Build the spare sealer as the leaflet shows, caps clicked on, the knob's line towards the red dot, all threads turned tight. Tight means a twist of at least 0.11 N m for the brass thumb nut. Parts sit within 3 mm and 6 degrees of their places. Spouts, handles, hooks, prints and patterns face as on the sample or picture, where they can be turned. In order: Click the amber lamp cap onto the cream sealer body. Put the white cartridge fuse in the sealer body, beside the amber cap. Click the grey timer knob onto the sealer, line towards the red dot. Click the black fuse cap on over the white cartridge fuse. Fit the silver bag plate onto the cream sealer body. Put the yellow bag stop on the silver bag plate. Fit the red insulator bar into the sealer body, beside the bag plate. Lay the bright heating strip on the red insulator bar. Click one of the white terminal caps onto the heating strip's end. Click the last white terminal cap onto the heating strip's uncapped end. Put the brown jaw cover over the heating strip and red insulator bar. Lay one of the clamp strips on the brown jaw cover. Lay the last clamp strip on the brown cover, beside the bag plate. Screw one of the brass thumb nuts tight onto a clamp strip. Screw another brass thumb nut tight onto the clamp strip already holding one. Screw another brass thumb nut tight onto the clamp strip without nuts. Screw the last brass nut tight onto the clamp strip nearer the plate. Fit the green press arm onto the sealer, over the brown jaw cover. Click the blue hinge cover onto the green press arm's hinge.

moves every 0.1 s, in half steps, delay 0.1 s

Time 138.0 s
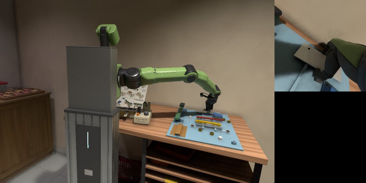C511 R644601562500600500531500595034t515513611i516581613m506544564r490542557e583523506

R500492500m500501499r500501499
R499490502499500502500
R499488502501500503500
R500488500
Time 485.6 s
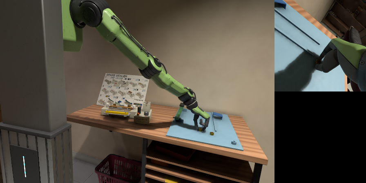C511 R599598479500600500596499471007t515530625i515561626m506544568r490541559e519513455

R483442511496518495500
R466428519498532496500m500501498r500501499
R449426524498544499500
R436424528502552501500
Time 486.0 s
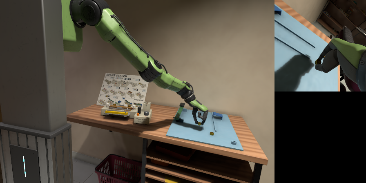C511 R596588481503600496591495460007t515530625i515561626m506544565r490542558e518515446

R430424530503556499500
R429424528504556498500
R431428524503552499500
R439436520501546498500
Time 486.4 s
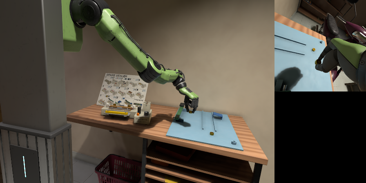C511 R583572486503600497570496429008t515530625i515561626m506545564r490543557e518516447

R450448518501536498500
R466466511501524498500
hold
hold
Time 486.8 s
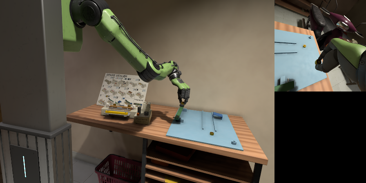C511 R572561490504600498549496413008t515530625i515561626m506545564r490543557e517516451

R500500500
hold
B499500502
B496500509
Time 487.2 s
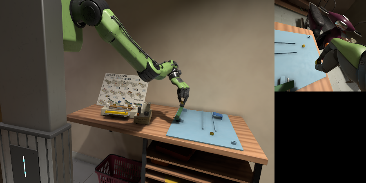C511 R572561490504600498548496413008t515530625i515561626m506545564r490543557e517516451

B491500520
B486500531
B482499540
R497498501 B478499549
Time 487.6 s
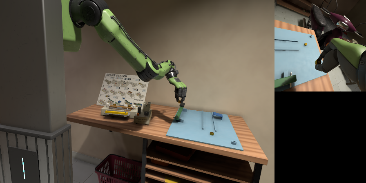C511 R568561495504600498553496415008t515530625i515561626m506545564r490543557e515516453

B474499557
B471498564
R498498499500500500500 B468498571
B465498576
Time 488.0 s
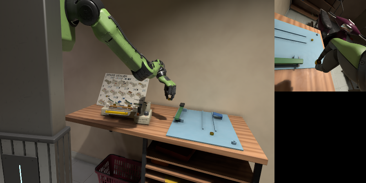C511 R554561509504600499566496425008t515530625i515561626m506545564r490543557e508516460

B463497579
B463497583
B462497584
B462497582
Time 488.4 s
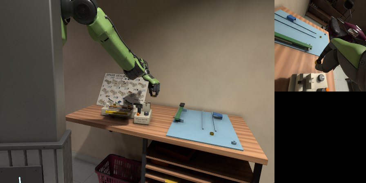C511 R530561525504600500581496442008t515530625i515561626m506545564r490543557e497516467

B463497582
R500500500 B465497579
B466497575
B468498569
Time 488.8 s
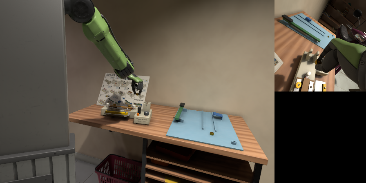C511 R503561535504600501593496462008t515530625i515561626m506545564r490543557e484516471

B471498562
B475498555
B479498548
B483499537
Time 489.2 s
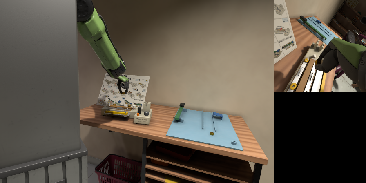C511 R480561539504600502598496480008t515530625i515561626m506545564r490543557e474516472

R502502501 B487499528
B492499518
hold
hold
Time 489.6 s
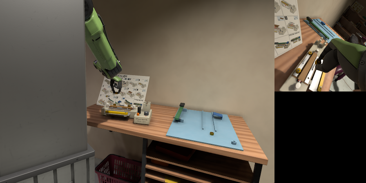C511 R470561539504600502599496489008t515530625i515561626m506545564r490543557e469516471

R499500502
hold
hold
hold
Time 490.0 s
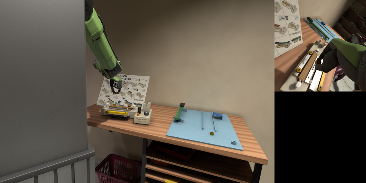C511 R469561539504600502599496489008t515530625i515561626m506545564r490543557e469516472

hold
hold
B500500500
R500510500e500510500
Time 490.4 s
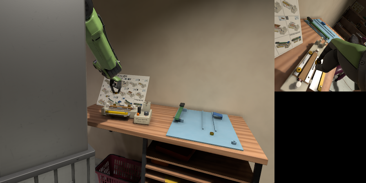C511 R469561539504600502599496489008t515530625i515561626m506545564r490543557e469516472

R500526500e500528500
R498542499e500542500
R500550500e498546499
R500548500e500544500
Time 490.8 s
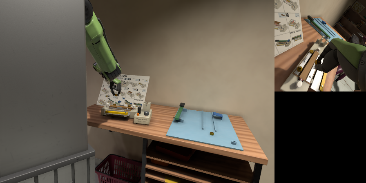C511 R469566539504600502599496489008t515530625i515561626m506545564r490543557e469521472

R500536500e502542501
R498518499e502528501
hold
hold
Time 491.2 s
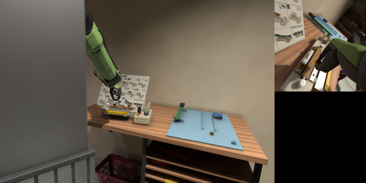C511 R469574539504600502599496489008t515530625i515561626m506545564r490543557e469529472

hold
hold
R488506492507502500500
R477514485513504502500
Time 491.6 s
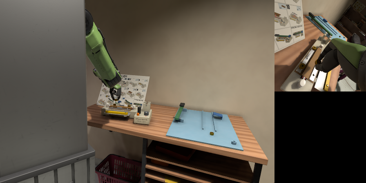C511 R469573539504600502599496489008t515530625i515561626m506545564r490543557e469529472

R471522479512508503500
R473528480507510504500
R480528487495508504500
R491526496486506503500
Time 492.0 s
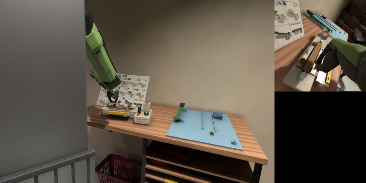C511 R464578535503600509599499484008t515530625i515561626m506545564r490543557e468532468

R498520503486504503500
R499518502489502502500
R500510500
hold
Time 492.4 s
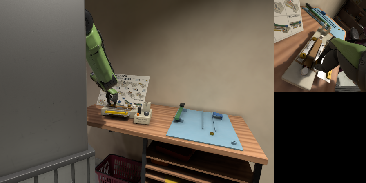C511 R463582535501600501598499481008t515530625i515561626m506545564r490543557e464532470

hold
R500500500
R500502500
R500504500
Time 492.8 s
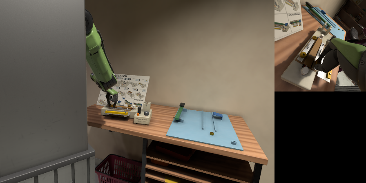C511 R463583535501600500598499481008t515530625i515561626m506545564r490543557e464532470

R500506500
R500506500
R498506499
R498504499
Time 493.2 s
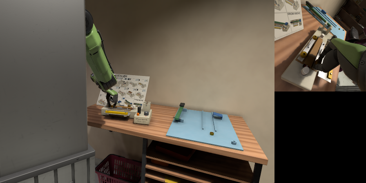C511 R463584535500600500598500481008t515530625i515561626m506545564r490543557e463532470

R500502500500500500500
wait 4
R500502500
hold
hold
Rt501506499i501493498
Rt500502500i500498500
R502502501t500499500i500501500
Rt500498500i500502500
R499500494t500497500i499503500
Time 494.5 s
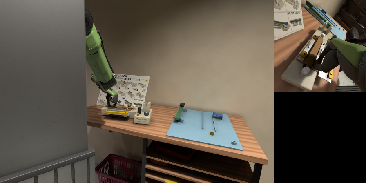C511 R463585535500600500598500481009t515529625i515562626m506545564r490543557e463532470

R498498484499500497500i499504500
R510500481499500494500i499504500m500500501r500500501
R523500487499500494500t500501499i500502499m500500502r500498504
R514500507501500498500m500497505r500499505
